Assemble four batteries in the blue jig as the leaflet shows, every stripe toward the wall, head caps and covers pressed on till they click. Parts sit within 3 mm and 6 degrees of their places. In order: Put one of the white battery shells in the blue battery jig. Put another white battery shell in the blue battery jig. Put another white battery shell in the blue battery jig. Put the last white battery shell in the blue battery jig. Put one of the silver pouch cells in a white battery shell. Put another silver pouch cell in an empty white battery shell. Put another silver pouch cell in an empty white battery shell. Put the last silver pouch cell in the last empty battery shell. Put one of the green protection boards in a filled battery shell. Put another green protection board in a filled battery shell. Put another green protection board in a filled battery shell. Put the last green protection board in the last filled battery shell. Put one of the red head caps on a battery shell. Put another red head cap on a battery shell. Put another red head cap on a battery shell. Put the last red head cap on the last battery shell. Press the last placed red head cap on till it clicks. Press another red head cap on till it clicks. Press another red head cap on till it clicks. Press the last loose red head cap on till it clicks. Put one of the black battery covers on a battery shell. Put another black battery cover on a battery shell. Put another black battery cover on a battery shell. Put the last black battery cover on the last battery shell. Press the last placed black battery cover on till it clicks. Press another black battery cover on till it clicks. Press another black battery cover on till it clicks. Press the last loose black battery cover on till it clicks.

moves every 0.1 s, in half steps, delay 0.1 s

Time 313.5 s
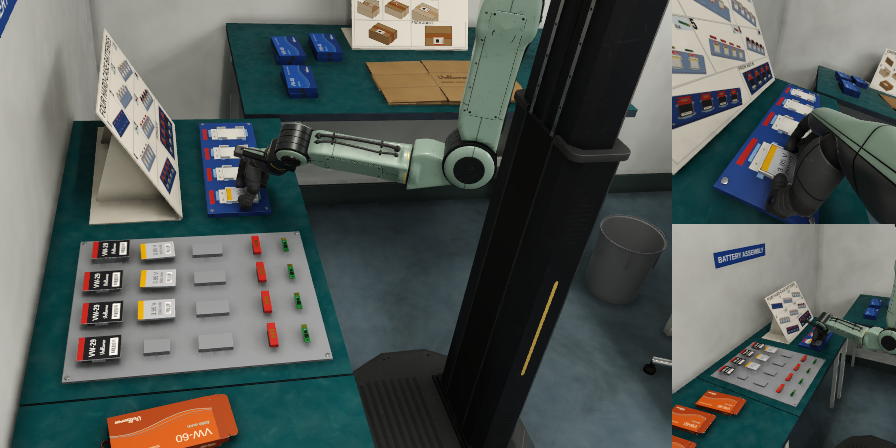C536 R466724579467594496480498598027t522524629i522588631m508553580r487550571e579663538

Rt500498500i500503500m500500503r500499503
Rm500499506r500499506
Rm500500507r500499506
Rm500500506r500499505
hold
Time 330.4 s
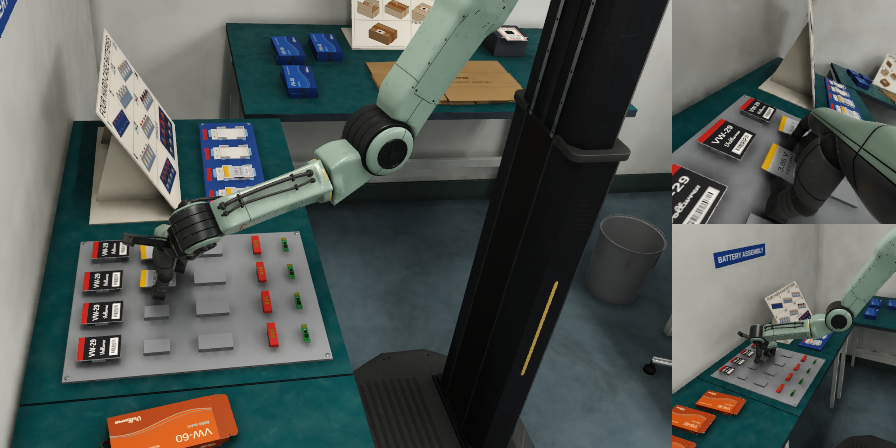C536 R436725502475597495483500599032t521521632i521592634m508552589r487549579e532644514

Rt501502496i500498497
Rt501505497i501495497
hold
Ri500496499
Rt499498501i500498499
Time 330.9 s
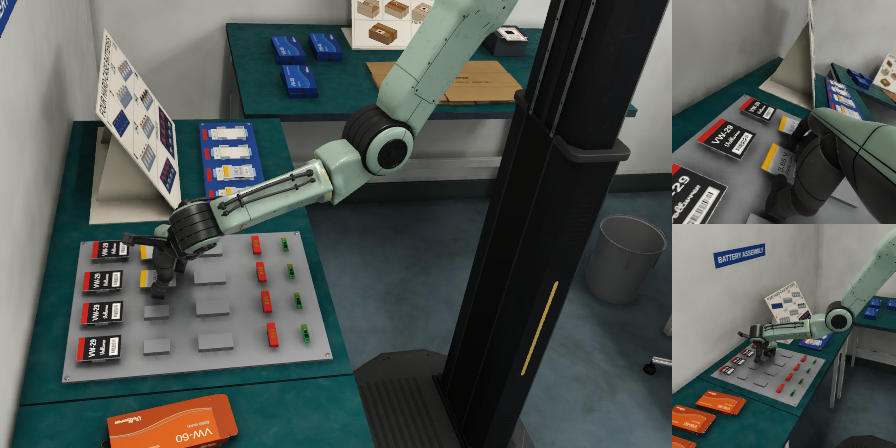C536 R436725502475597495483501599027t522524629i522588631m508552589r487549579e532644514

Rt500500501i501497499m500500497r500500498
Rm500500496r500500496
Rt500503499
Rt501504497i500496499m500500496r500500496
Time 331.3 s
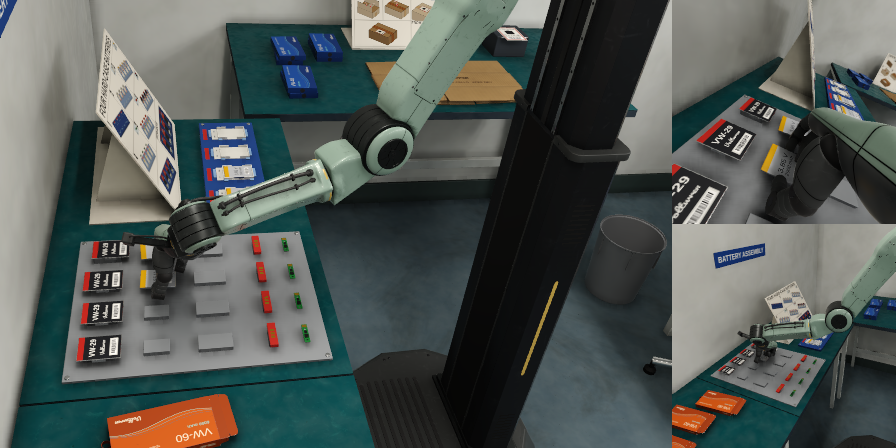C536 R436724502475597495483501599027t522523630i523587630m508552587r487549578e532645514

Rm500500496r500500497
Rm500500496r500501497
R500498500t500502499m500500497r500501498
R500488500r500501498
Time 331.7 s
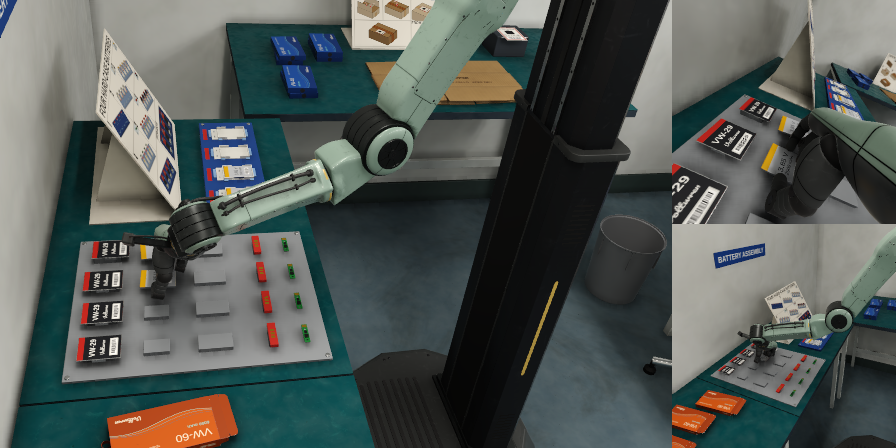C536 R436725502475597495483501599026t523525629i522587630m508553582r487549573e532645514

R501476502
R507470510501500502500
R516472523
R534478544
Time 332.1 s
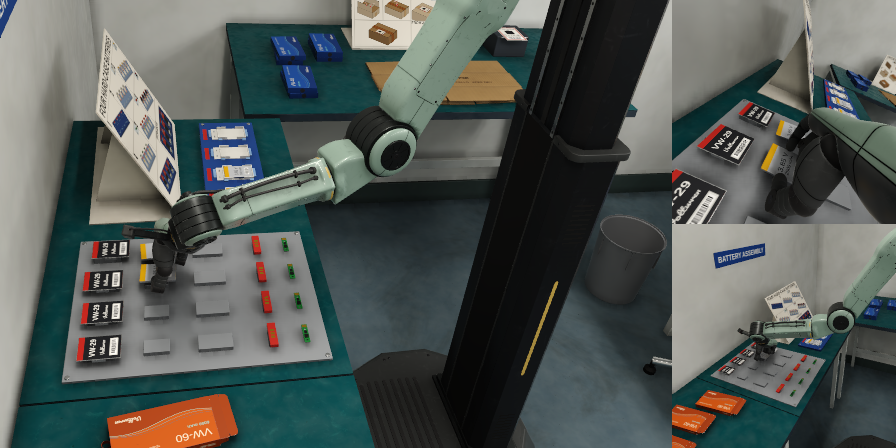C536 R436720503474596495483500599026t523525629i522587630m508553580r487550571e534646516

R547484562501498502500
R556492573
R559496578502500503500
R555498579502500503500
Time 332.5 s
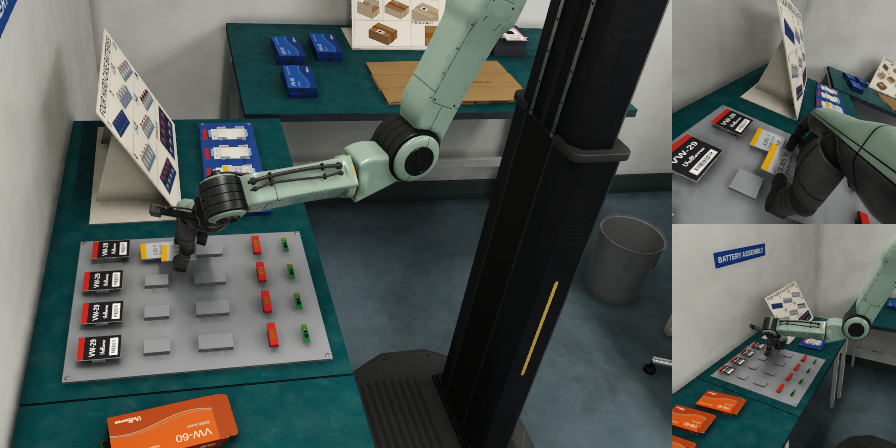C536 R445716515473596495482500598026t523525629i522587630m508553580r487550571e547653525

R548500579502500503500
R541502581502500503500
R537502585502500503500
R525500586504500505500
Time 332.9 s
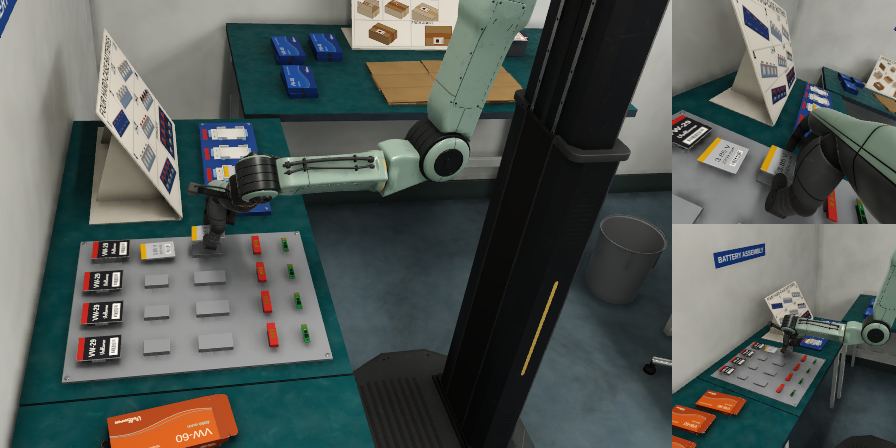C536 R456716533471596496482499598026t523525629i522587630m508553580r487550571e563657534

R518500586504500505500
R512500588502500503500
R506500590502500503500
R498498596504500505500
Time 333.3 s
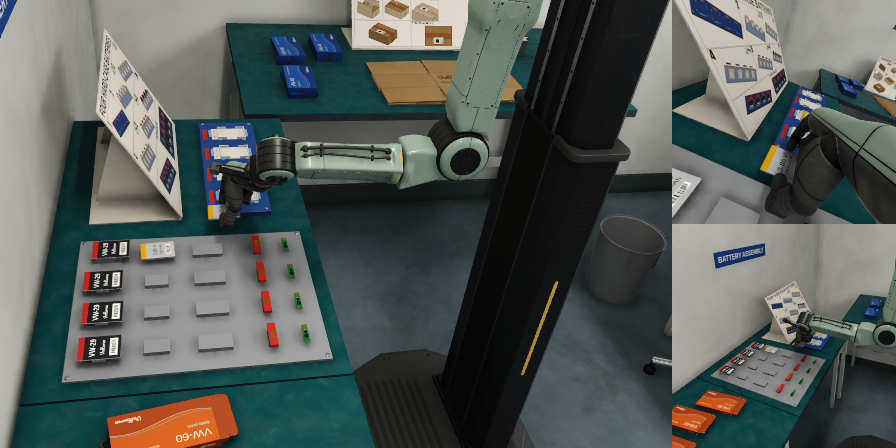C536 R460716552469595497481497598026t523525629i522587630m508553580r487550571e573658538

R494500601505500506500
R494500604
R492498605504500505500
R492498605504500505500
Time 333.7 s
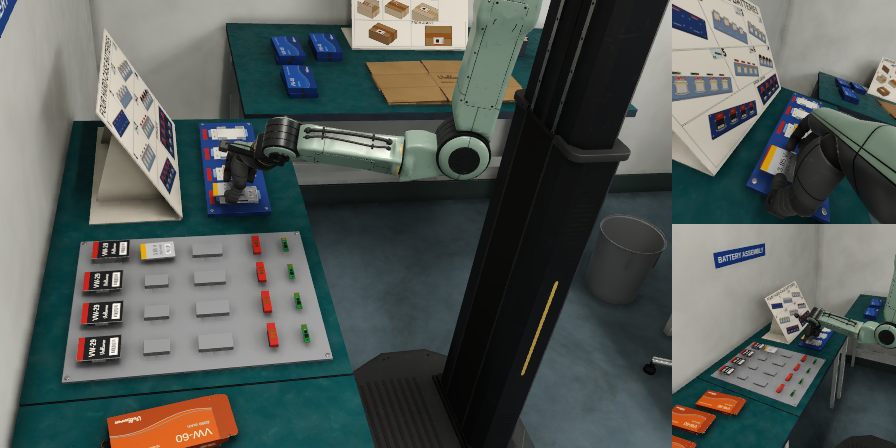C536 R459716574466594498481495598026t523525629i522587630m508553580r487550571e574658539

R492500605504500505500
R492500605504500505500
R492498605504500505500
R492500605504500505500
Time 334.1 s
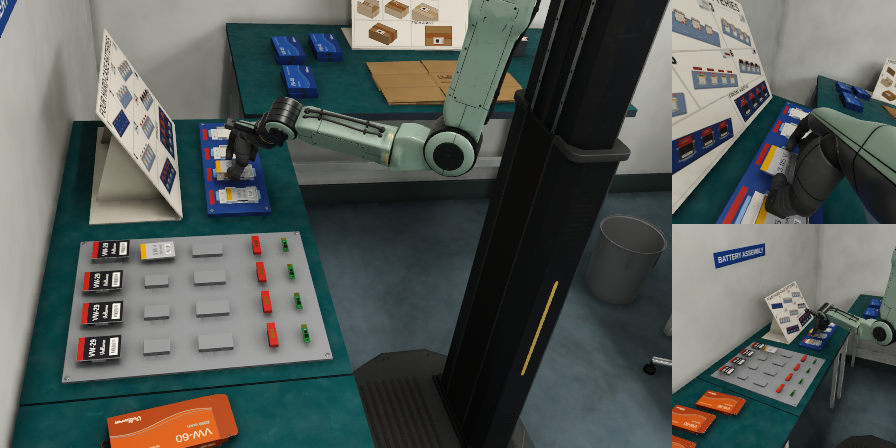C536 R457716597463593498480494598026t523525629i522587630m508553580r487550571e569658541

R492502602
R492508592
R494514576504500502500
R496518550
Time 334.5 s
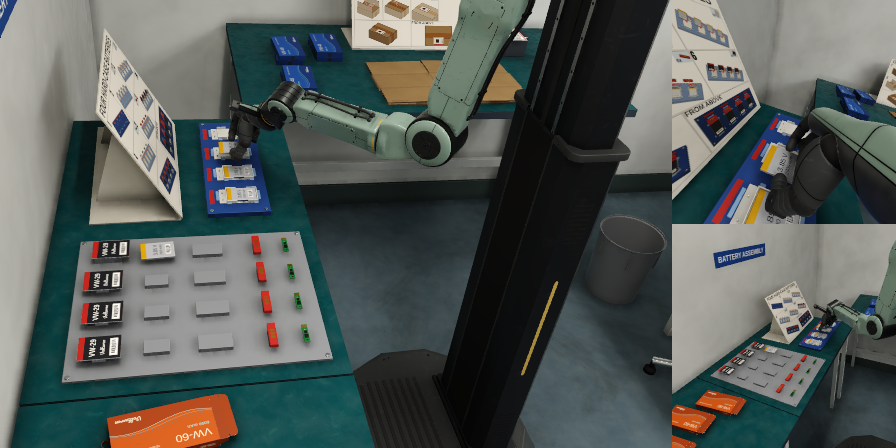C536 R456717618461592499479493598026t523525629i522587630m508553580r487550571e562657547

R496518525
R497512510
R500504503500502500500
R500500500
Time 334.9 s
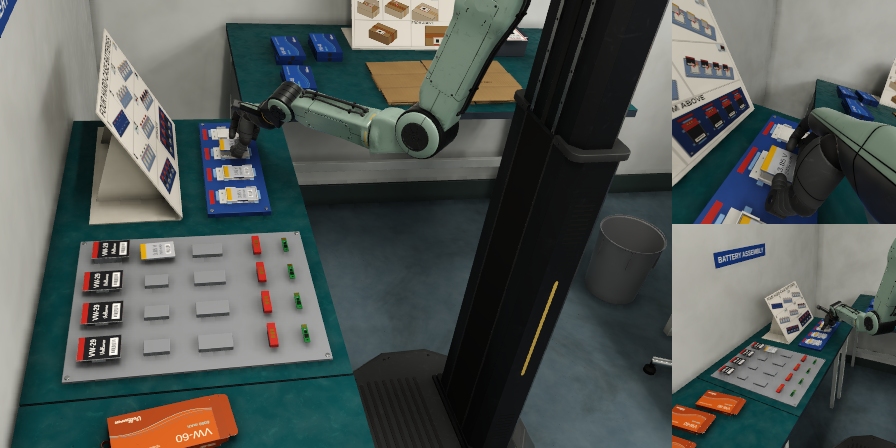C536 R455720626460592500479491597026t523525629i522587630m508553580r487550571e558656551

hold
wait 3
R499500498
hold
hold
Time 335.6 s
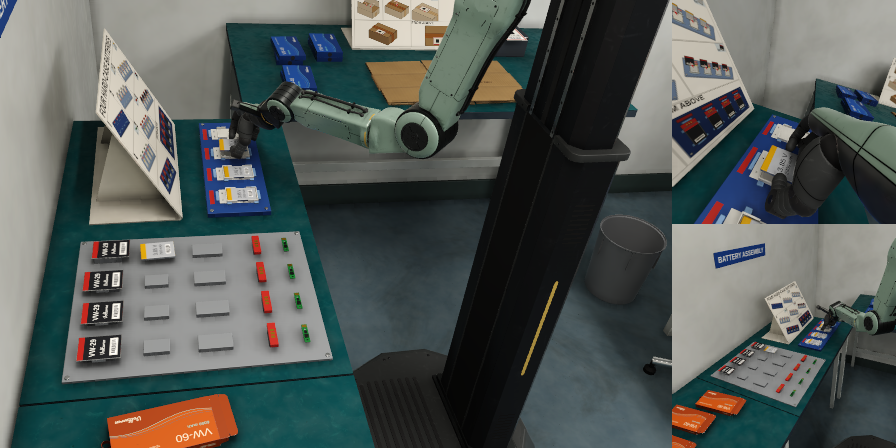C536 R455720626460592500480491598026t523525629i522587630m508553580r487550571e558656551

hold
R502502499500498503500
R502506499499498506500t499502499
R503508500500500507500
R501506502500500507500
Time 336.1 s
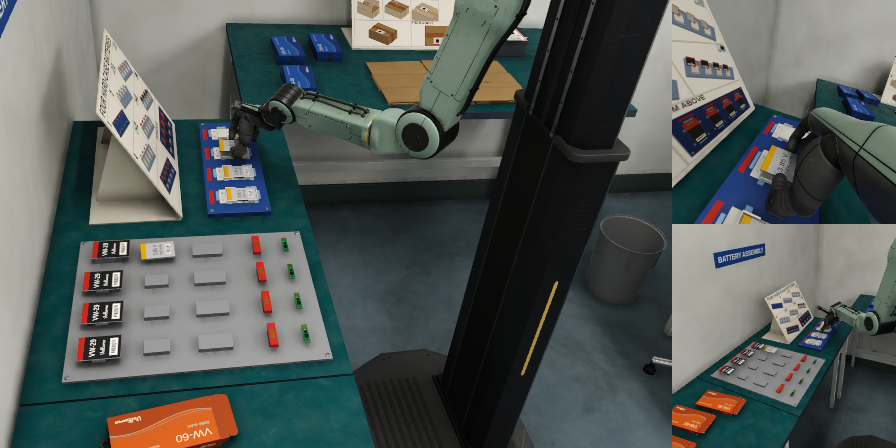C536 R455721626458591499479491597026t523525629i522587631m508553580r487550571e559656550

R501504502499498508500
R501504502499498508500
R503506500499498506500
R502506499499498506500
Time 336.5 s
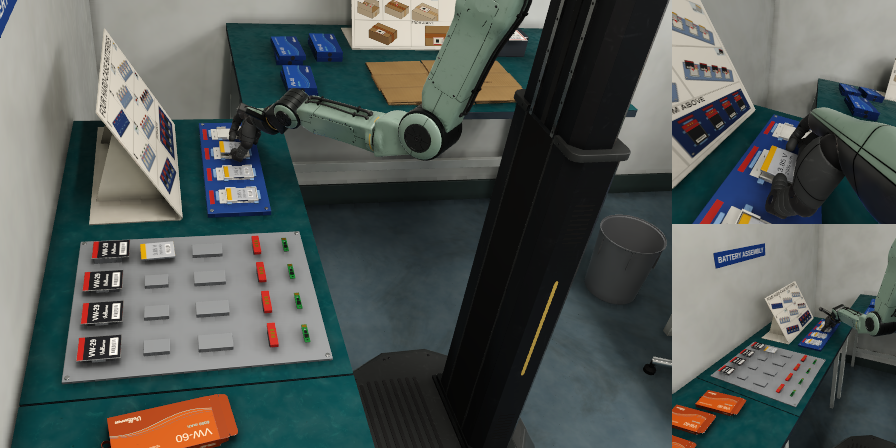C536 R455722626453588498479490597026t522525629i522587631m508553580r487550571e560656550

R502506496498500504500
R504504495496500501500
R504504499492500496500
R505502504490500493500
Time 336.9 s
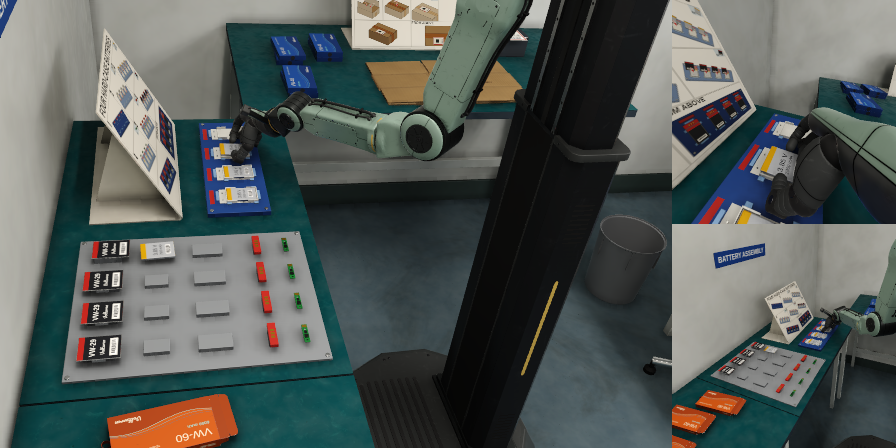C536 R455723625451587496478492597026t522525629i522587631m508553580r487550571e561656550

R502502503493498490500
R500502503499500488500
R498502501503500488500
R499502498503500490500
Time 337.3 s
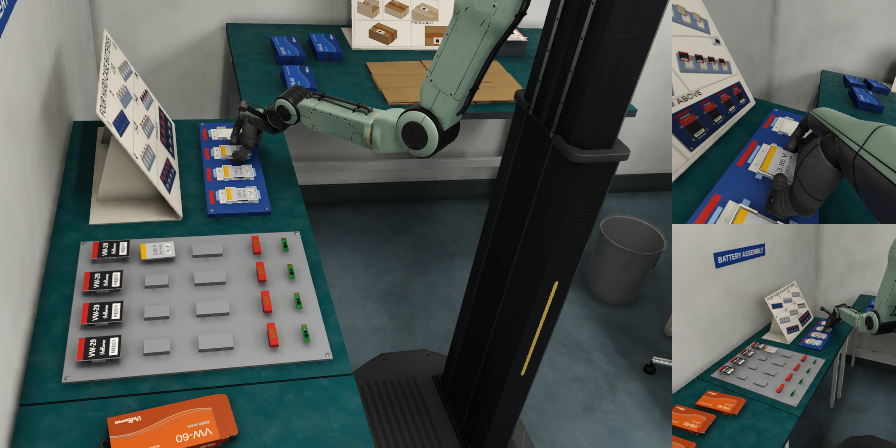C536 R456724626457590492478498598026t522525629i522587631m508553580r487550571e559656552

R499502498501500494500
Ri501497500
Rt500501500i500499500
Rt500499500i500501500
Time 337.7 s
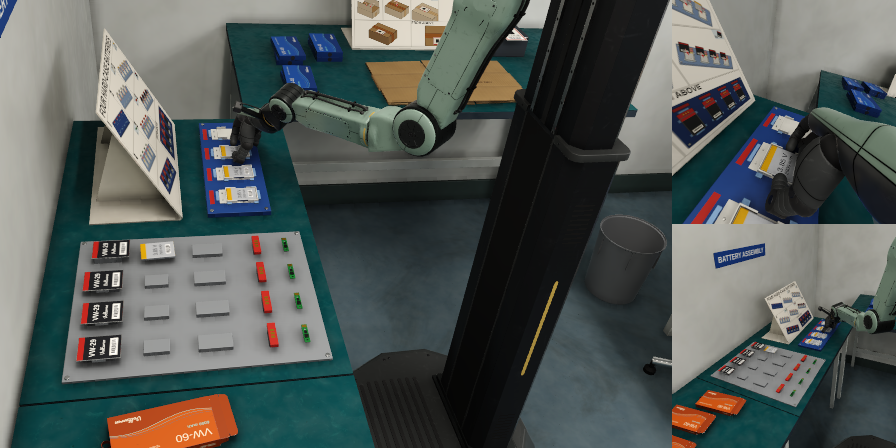C536 R456724626461592494478497597026t522525629i522587631m508553580r487550571e557655552

hold
Rt500498500i500502500
Rt500498500
Rt500498500i500502500
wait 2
Rm500500503r500499503
Rm500500506r500499506
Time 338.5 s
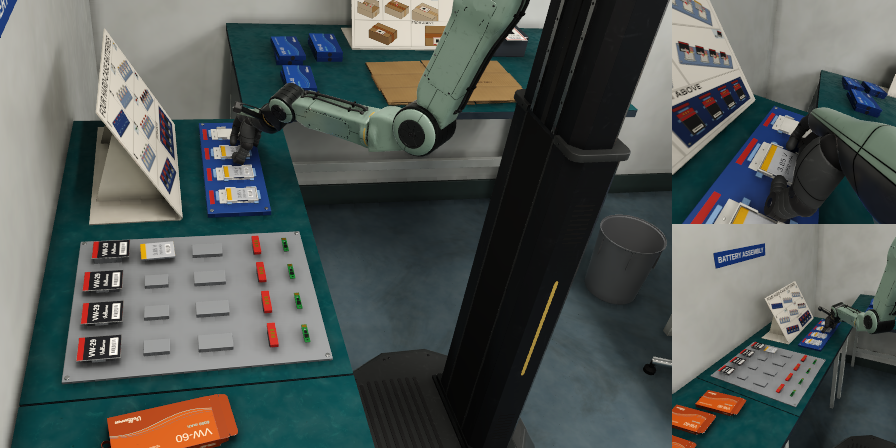C536 R456725625461592493478498597030t522522629i522590631m508553580r487550571e557655552

Rm500500507r500499506
Rm500500505r500500505
R499498498m500500503r500500503
R499486498m500500502
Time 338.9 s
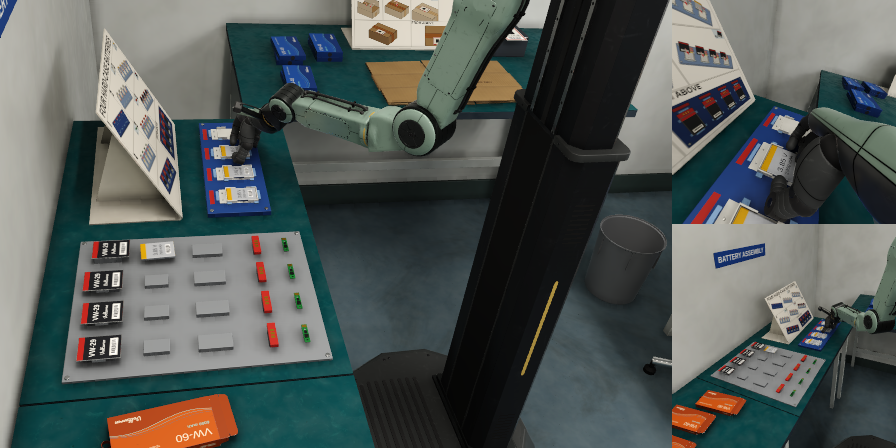C536 R456725625461592493478498597030t522522629i522590631m508552587r487549578e557655552

R500474497t499498503i499502503
R502470486
R502472469
R504478440500500497500
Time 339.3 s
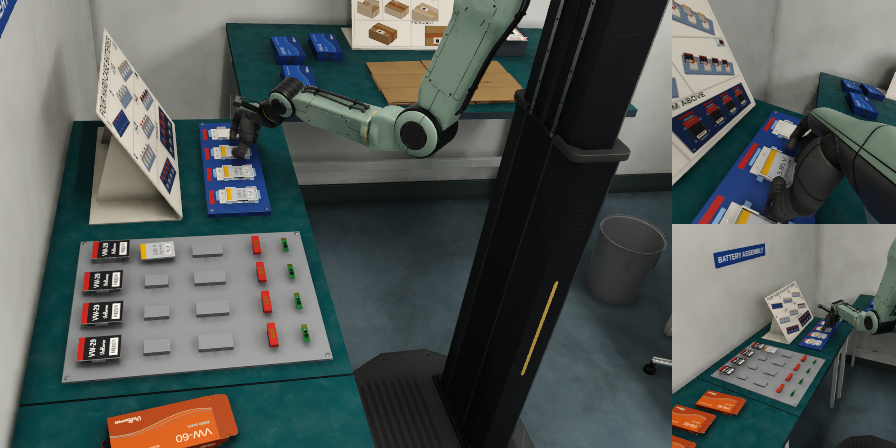C536 R456720624461592494478498597032t522521631i521592633m508552589r487549579e558656551

R503484416500498497500
R507492401500498497500
R507498394499498496500
R505500390
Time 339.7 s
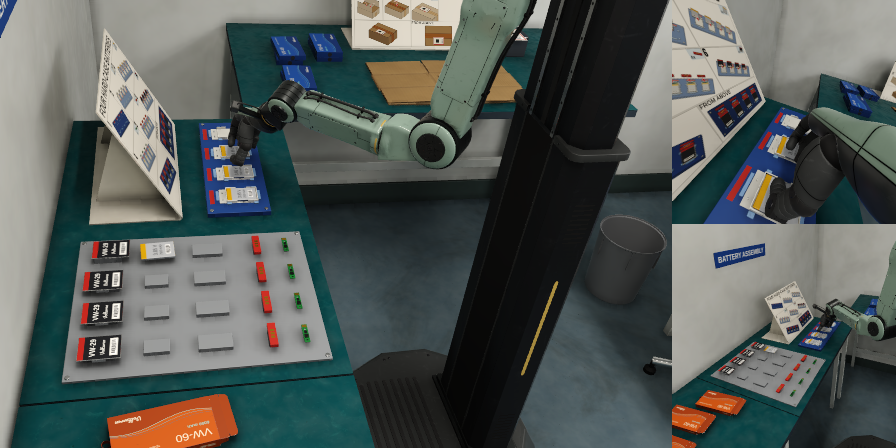C536 R457716607463593494477497597033t521520632i521592633m508552589r487549579e566657544

R505502390498498497500
R506502389499496496500
R506502389498496494500
R505502388498498494500
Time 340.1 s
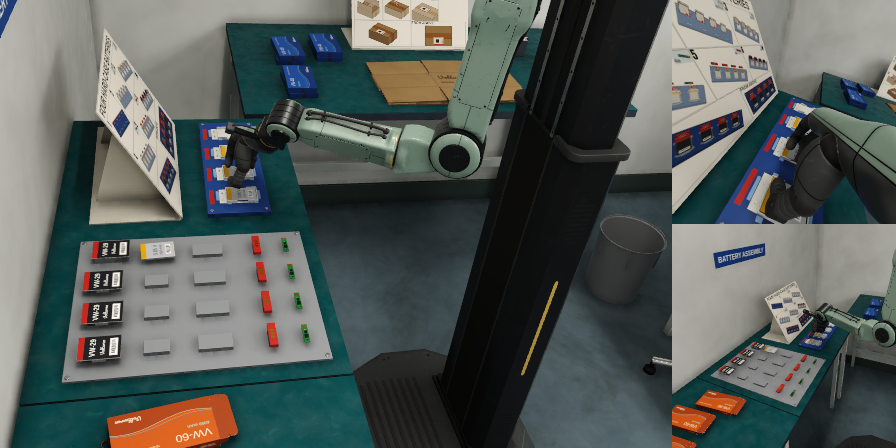C536 R459716581466594494476497597033t521520632i521592633m508552589r487549579e574658539

R505502390498498494500
R504502396
R501502406498496497500
R494502413498496494500
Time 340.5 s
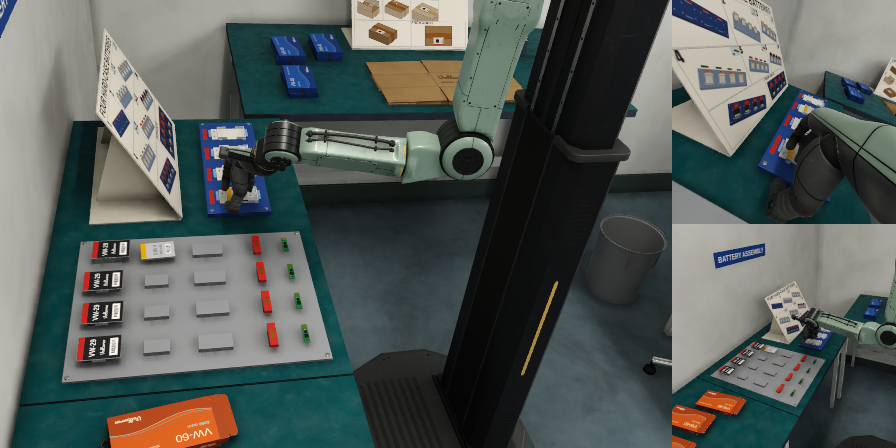C536 R460716560469595494476498597033t521520632i521592633m508552589r487549579e575658538

R486502419
R475502424498498497500
R468502432498498497500
R461500442498498497500
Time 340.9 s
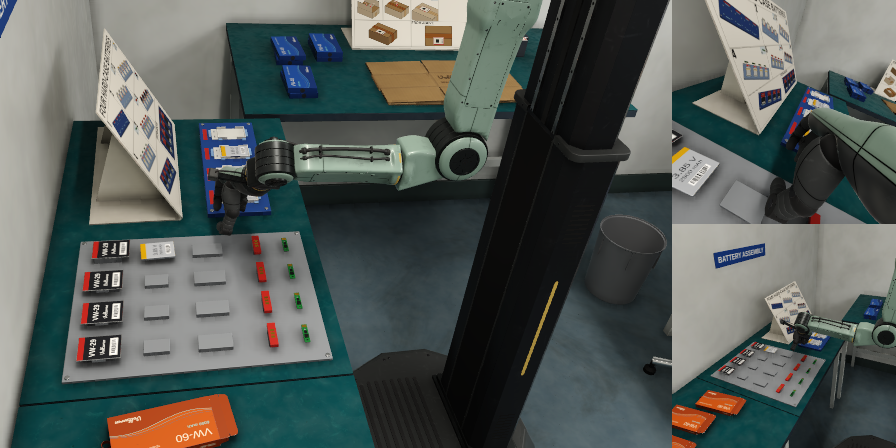C536 R458716542471595494474498597033t521520632i521592633m508552589r487549579e570658537

R452500451498498497500
R441500456499498496500
R433500462
R425502465
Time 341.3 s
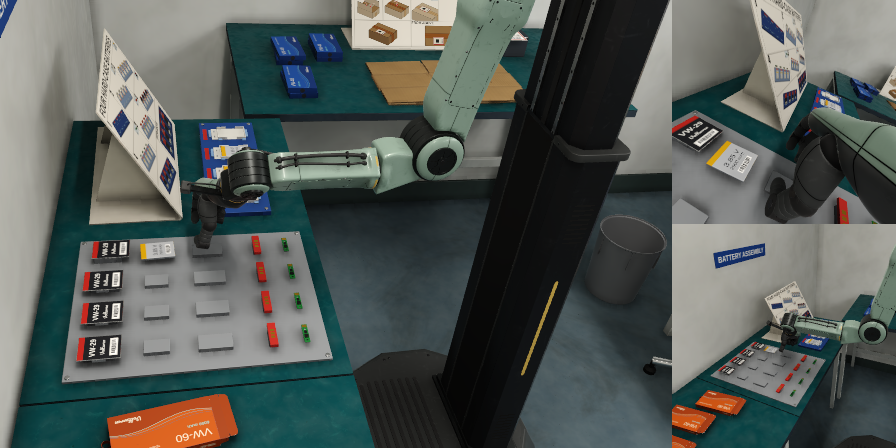C536 R448717531473596493473499596033t521520632i521592633m508552589r487549579e557656532

R425504465499498498500
R443506472
R467510485
R485506493500500500500
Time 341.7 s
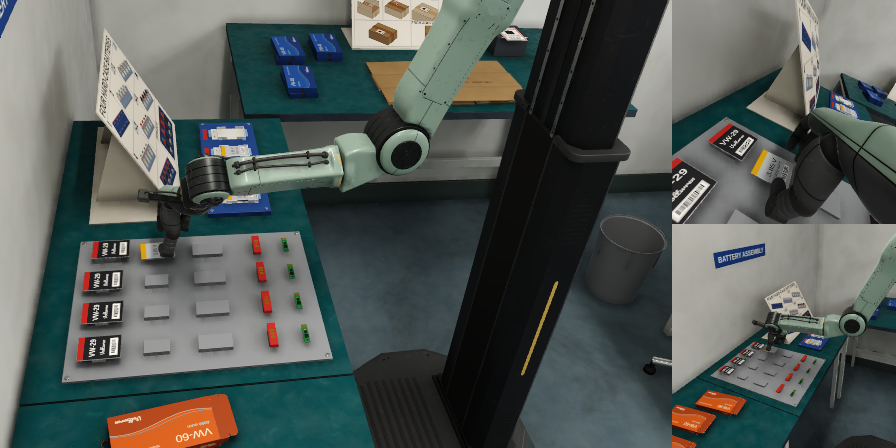C536 R433718523475597493473500596033t521520632i521592633m508552589r487549579e540651526

R496500498
hold
hold
R501514502
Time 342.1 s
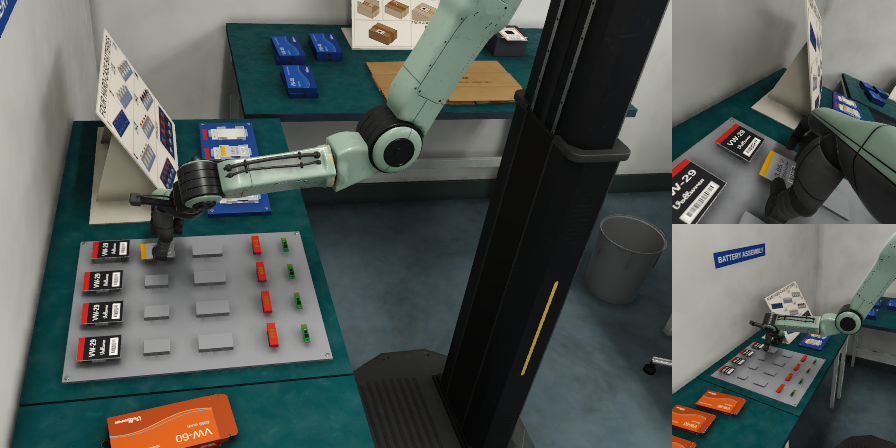C536 R431719522475597493473500596033t521520632i521592633m508552589r487549579e538650525

R504526502
R503528500
R500522500
R500512500
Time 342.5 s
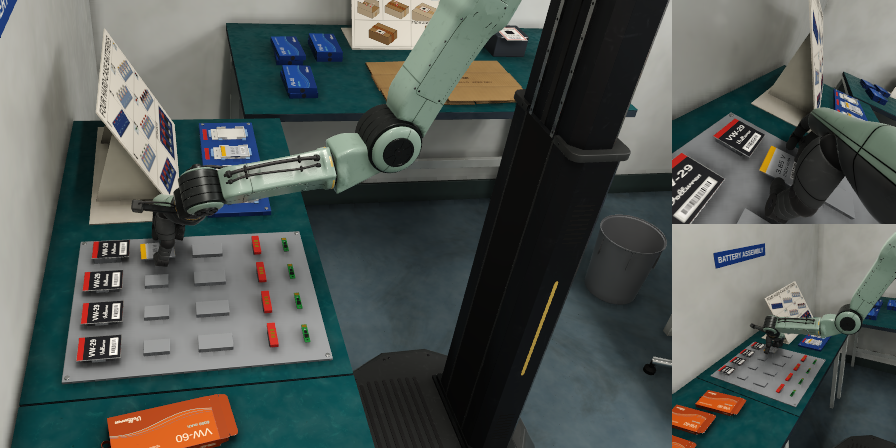C536 R431723523475597493473500596033t521520632i521592633m508552589r487549579e537649525

hold
hold
Rt500503497i500498497
Rt501506497i501495497
hold
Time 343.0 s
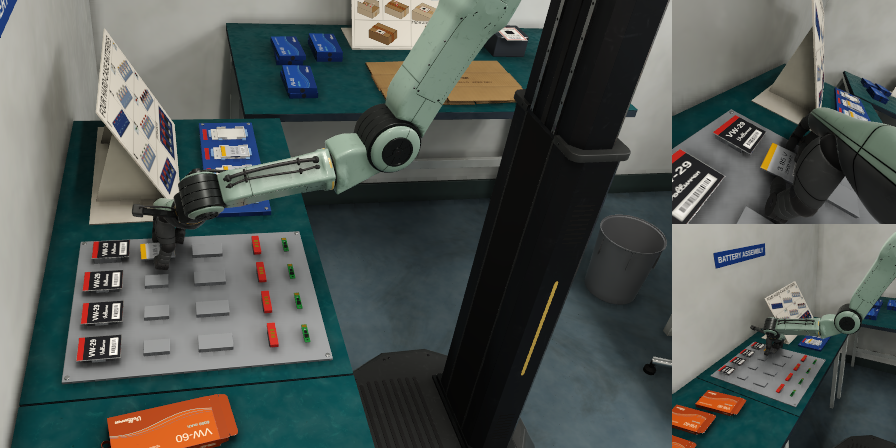C536 R431725523475597493473500596029t522523630i522589631m508552589r487549579e537649525

Ri501496499
Rt499498501i500499499
Rt499500501i500497499m500500497r500500498
Rm500500496r500500496
Rt500502499
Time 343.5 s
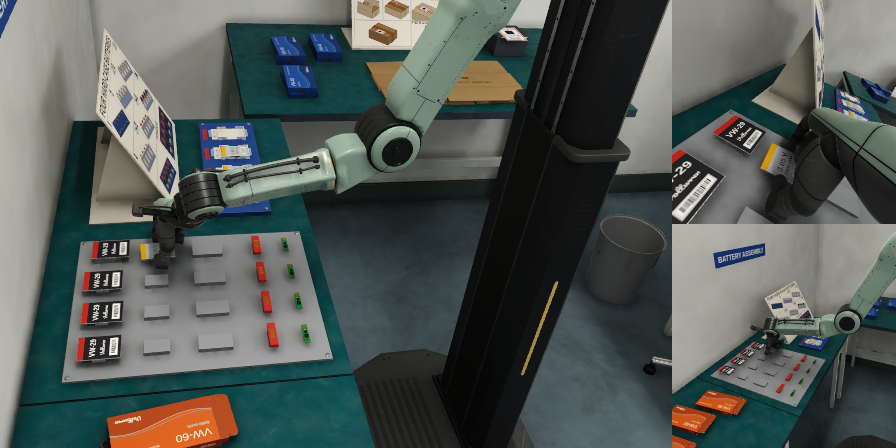C536 R431725523475597493473500596027t521524630i522587630m508552589r487549579e537649525

Rt501504498i500496500m500500496r500500497
Rm500500496r500500497
Rm500500496r500500497
R500500500m500501497r500501497
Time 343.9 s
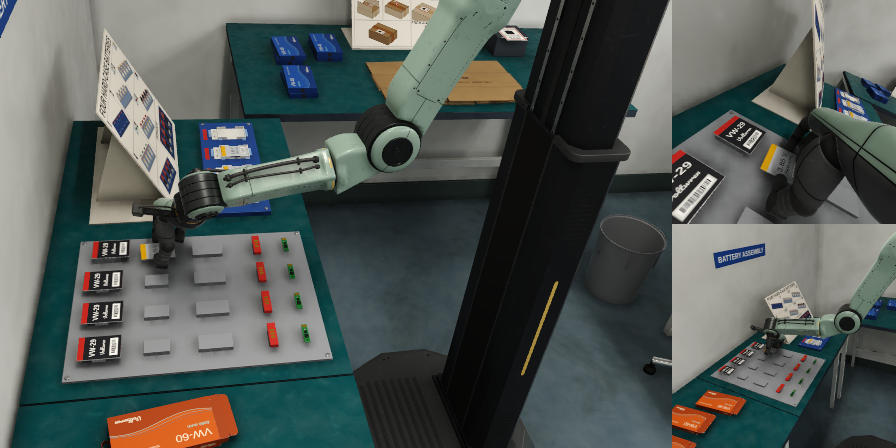C536 R431724523475597493473500596026t522525629i522586631m508552583r487549574e537649525

R500488500
R501476502
R512468506
R531470515
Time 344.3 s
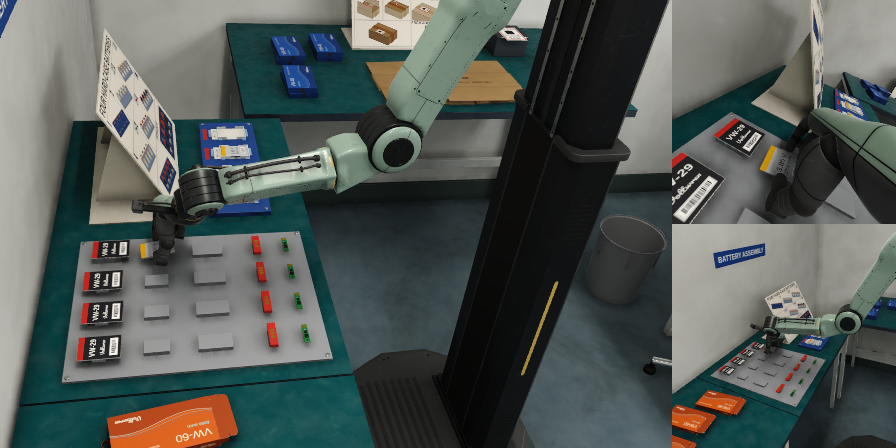C536 R431721523475597493473500596026t522525629i522586631m508553580r487550572e539650526

R556476526
R575484535500500503500
R577494538
R570500538501500502500
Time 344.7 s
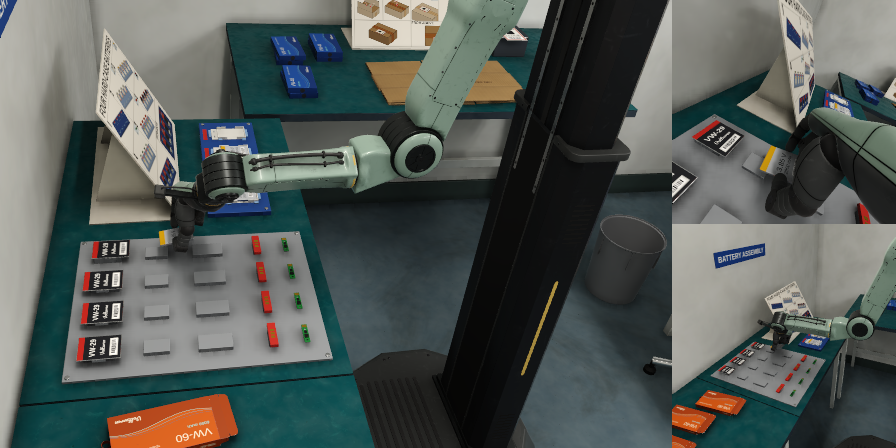C536 R442716528474596493473500596026t522525629i522587631m508553580r487550572e551655530

R557500541501502502500
R547502548501502502500
R537502555
R530500562502502503500
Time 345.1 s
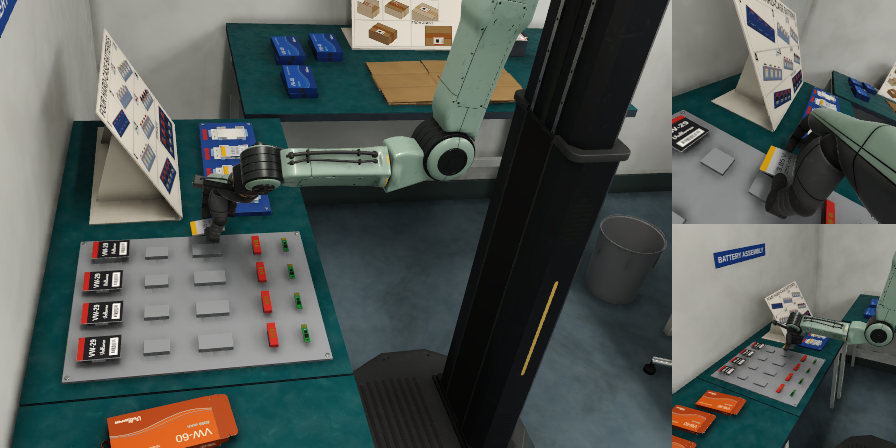C536 R455716537473596493473499596026t522525629i522587631m508553580r487550572e566658536

R520498572
R511500581502502503500
R503500589
R498500596502502503500
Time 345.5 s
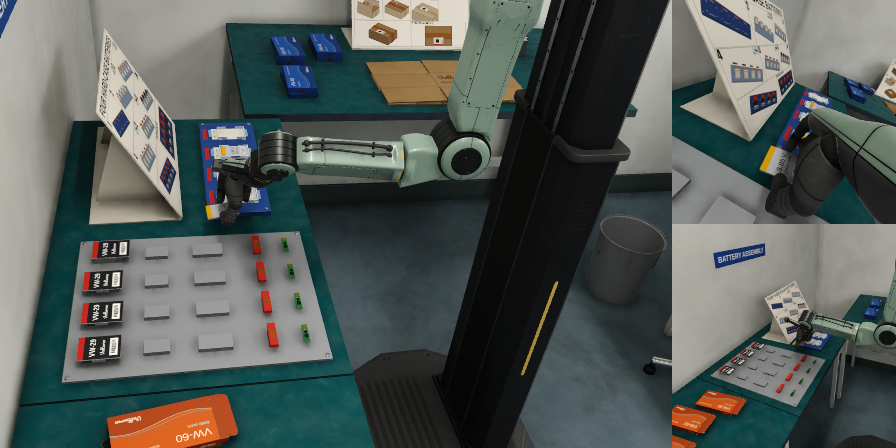C536 R460716555470595494474498597026t522525629i522587631m508553580r487550572e574658538

R492498602504502505500
R489498607504502505500
R488500610504502505500
R489500611504504505500
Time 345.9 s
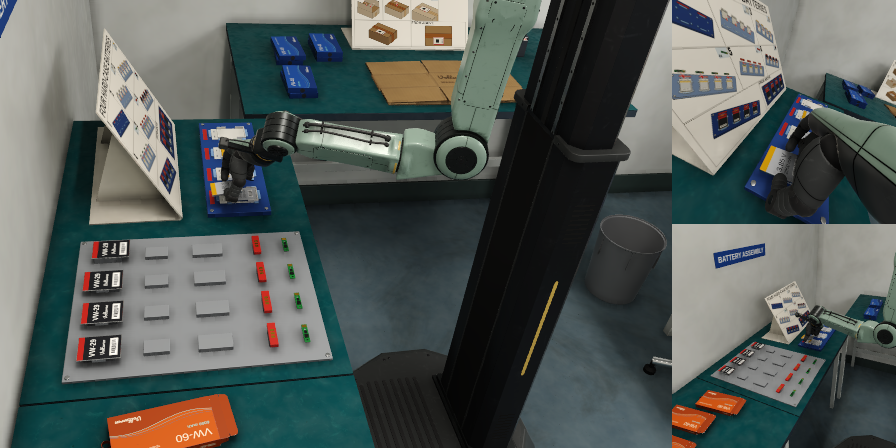C536 R458716575468595495475497597026t522525629i522587631m508553580r487550572e573658539

R488498610505504506500
R488498610505502506500
R490498609504502505500
R491498610502504503500
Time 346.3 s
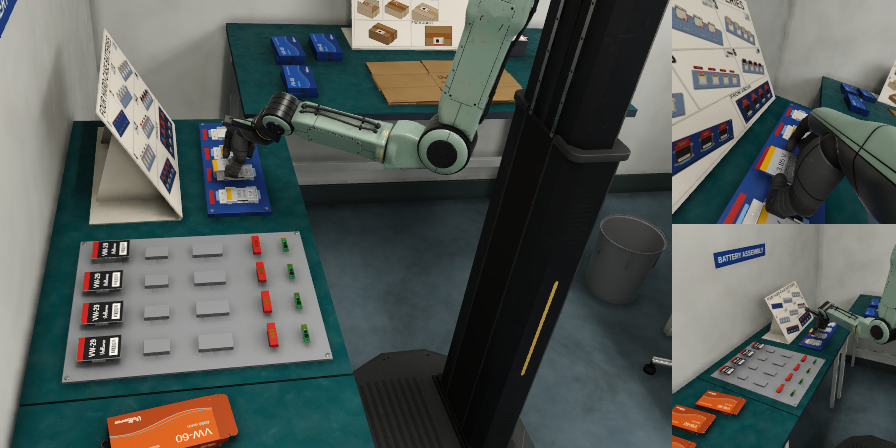C536 R455716599464593497476494597026t522525629i522587631m508553580r487550572e567658542

R489498611502504503500
R487498611504502505500
R488498610504502505500
R489502607502502503500
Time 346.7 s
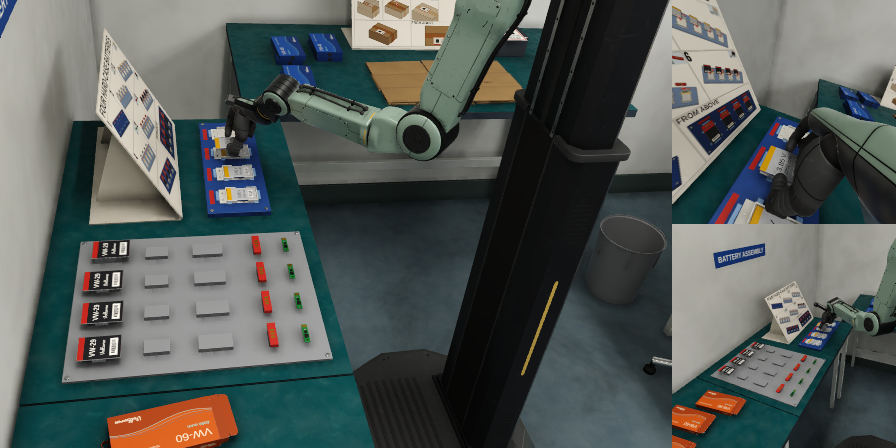C536 R453716624462592498478493597026t522525629i522587631m508553580r487550572e557656551

R490506599502502503500
R491512583
R494518556
R495518531
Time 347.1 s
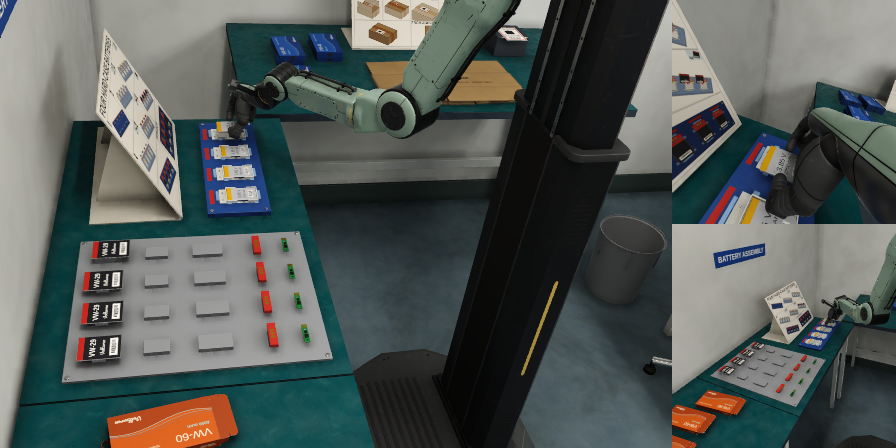C536 R451717645460592499478492597026t522525629i522587631m508553580r487550572e548651563

R497512510
hold
hold
hold
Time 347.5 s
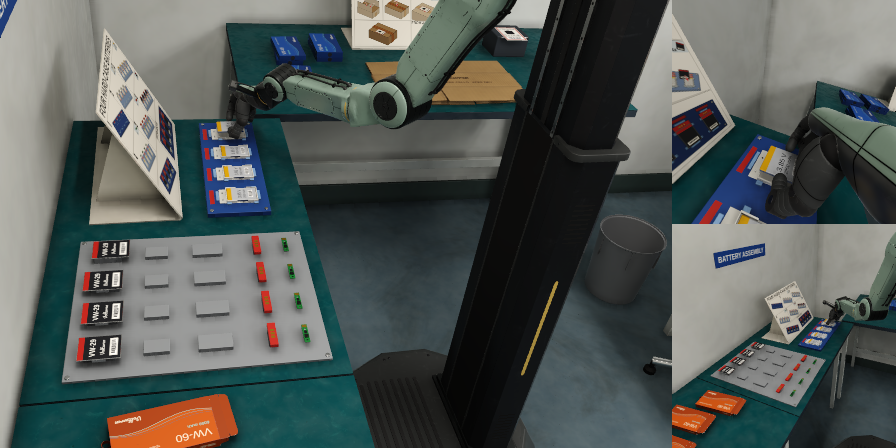C536 R450720649460592499479491597026t522525629i522587631m508553580r487550572e546649566

R500502500500500503500
R501506502500500507500t500502499i501496498
R503506500500500507500
R502506499500500507500
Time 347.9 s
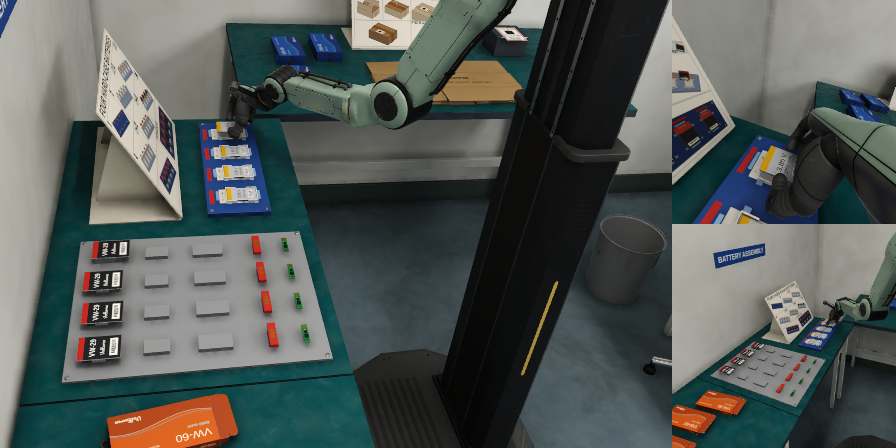C536 R450721649458591499479491597026t522525629i522587631m508553580r487550572e546650566

R502504499499500508500
R503506500499500508500
R501506502500500507500
R502506499500500507500
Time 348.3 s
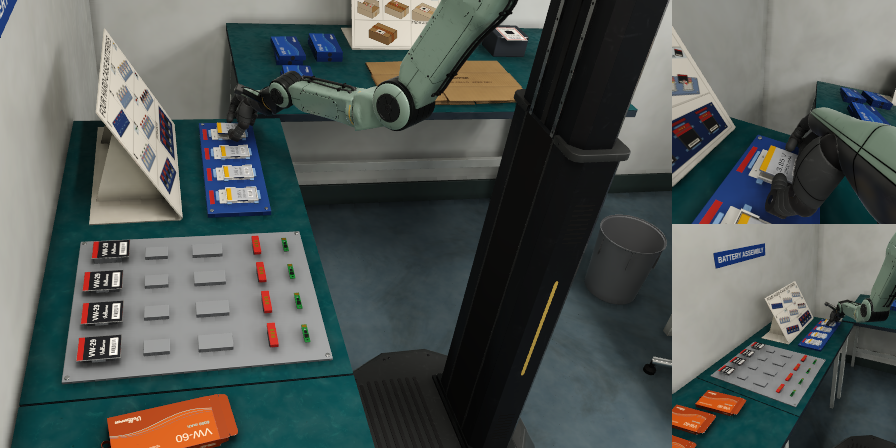C536 R450722649452588499480490597026t522525629i522587631m508553580r487550572e547650566

R502504496498500504500
R502502496496500501500
R503500500492500496500
R505502504490500493500
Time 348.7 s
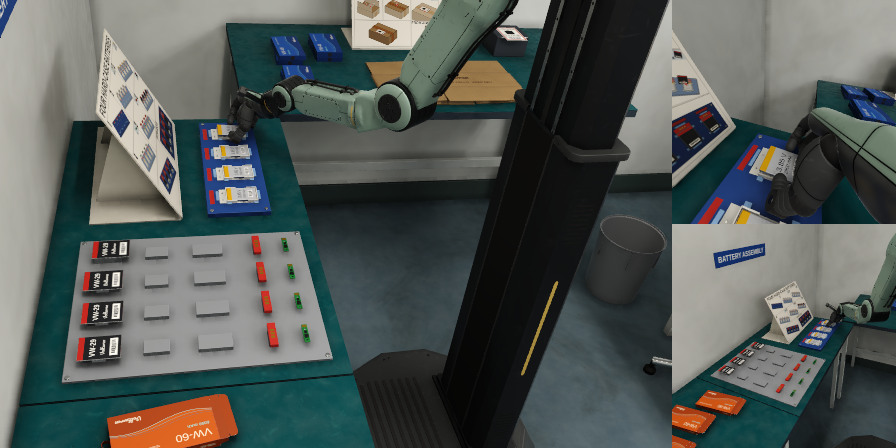C536 R450723648450587498480491598026t522525629i522587631m508553580r487550572e548650565

R504502505493500490500
R501504502499500488500
R499504498503500488500
R499502498503500490500
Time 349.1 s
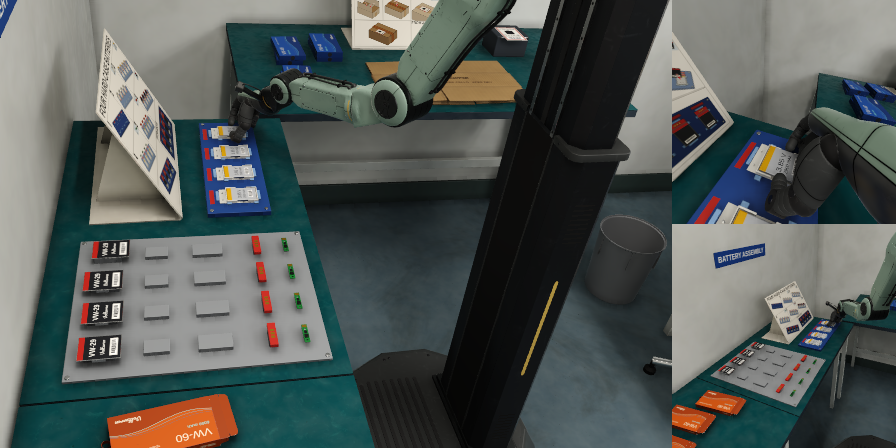C536 R451724649457590494479497598026t523525629i523586631m508553580r487550572e545649568

R499500498501500494500
R497500500i500497499
Rt500501500i500499500
Rt500499500i500501500
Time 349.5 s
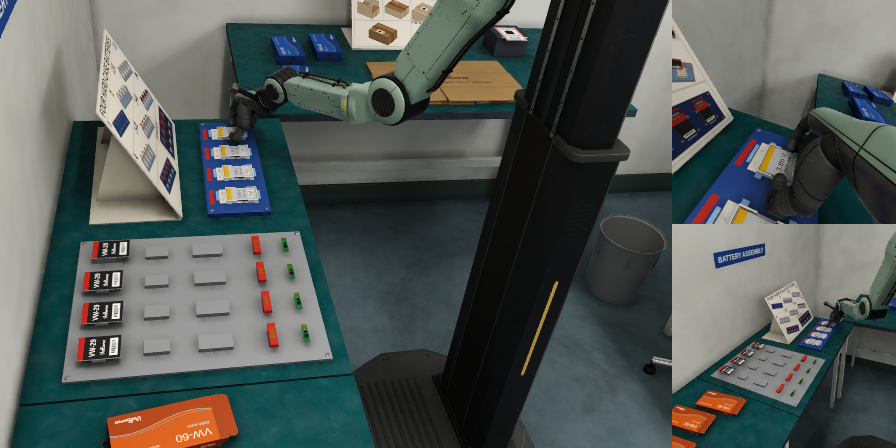C536 R451724649460592495479497598026t523525629i522587631m508553580r487550572e544648568

hold
Rt500498500i500502500
Rt500498500i500503500m500499503r500499503
Rt499498500m500499506r500499505
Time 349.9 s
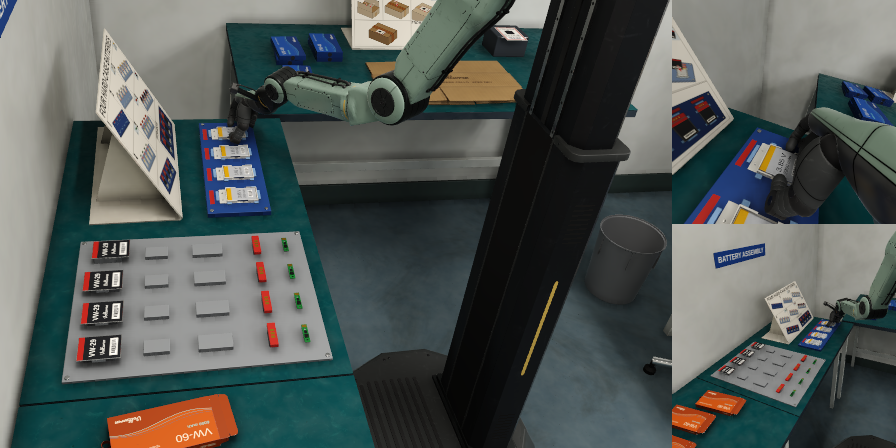C536 R451724649460592495479497598029t523523629i522589631m508553581r487549572e544648568

Rm500500507r500499506
Ri499500500m500500505r500500505
Rm500500503r500500503
Rm500500502
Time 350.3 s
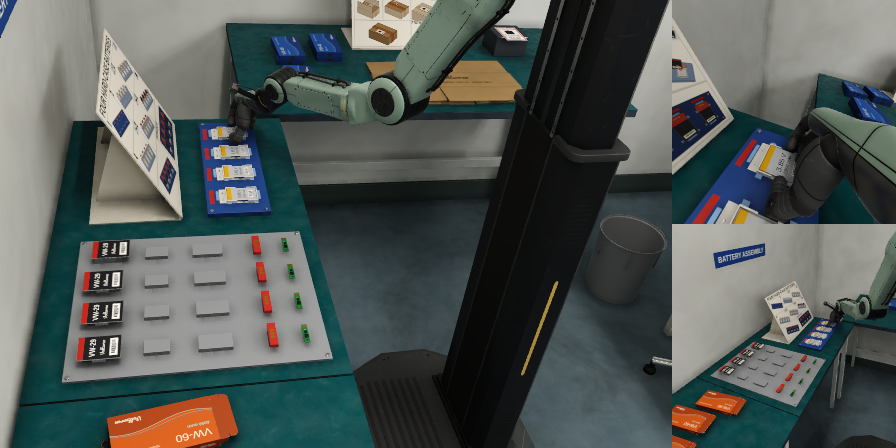C536 R451724649460592495479497598030t522522629i522590631m508552589r487549579e544648568

Rr500500501
hold
R500498500
R500486500
R502474499t500502500i500499500
R500466500i500498500m500500499r500500499
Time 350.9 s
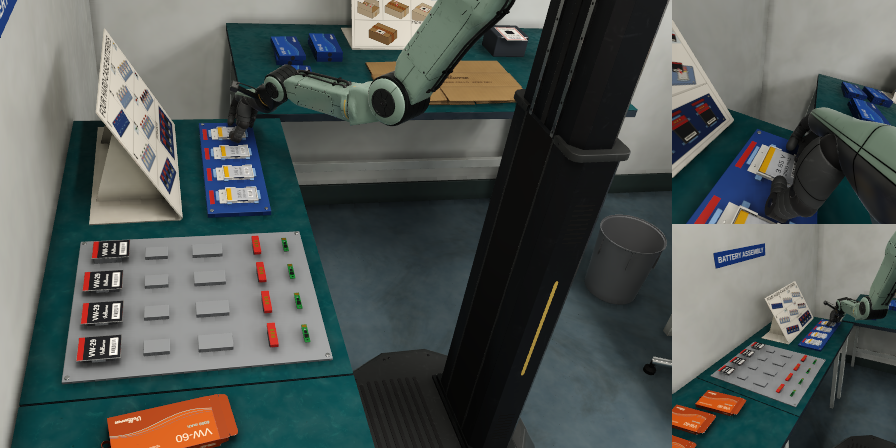C536 R451721649460592495479497598030t522522629i522590631m508553589r487549580e545649567

R496466498i500499500m500500501r500499500
R478474496r500499500
R463488490m500500501r500500501
R461494477
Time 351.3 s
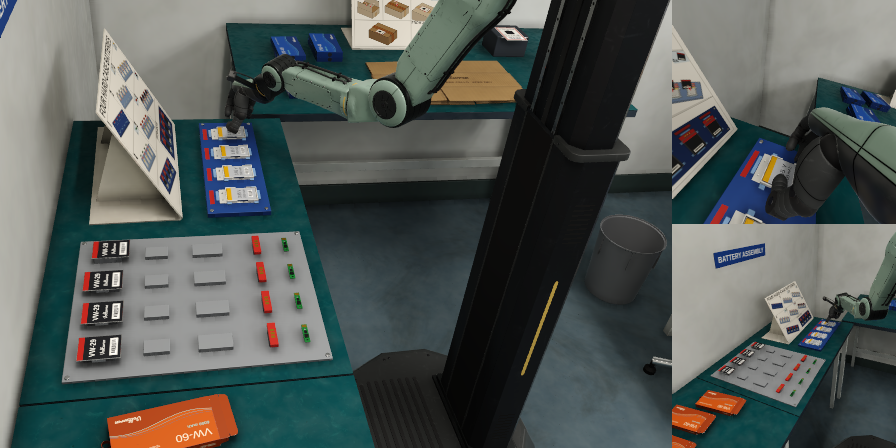C536 R448716648460592495479496598028t522524629i522588631m508553590r487548580e545649567

R471498460
R497500438
R519500417
R528500403
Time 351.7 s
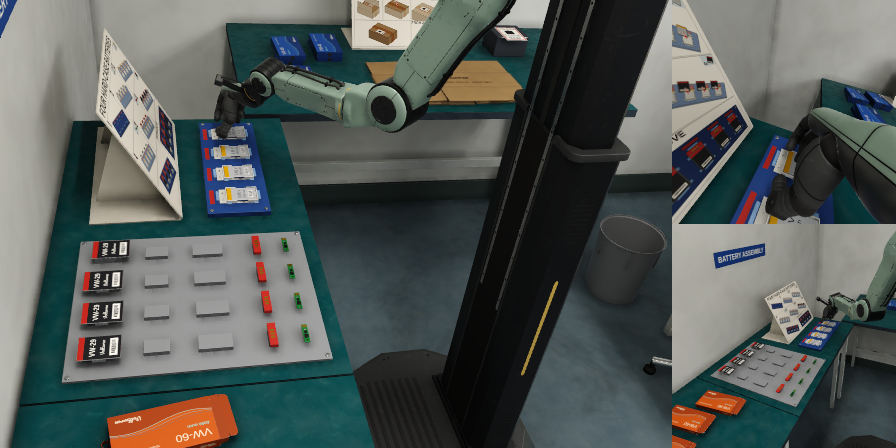C536 R445716635460592495479496598028t522524629i522588631m508553590r487548580e547652559

R530500399
R531502396499498498500
R533504395
R533502395
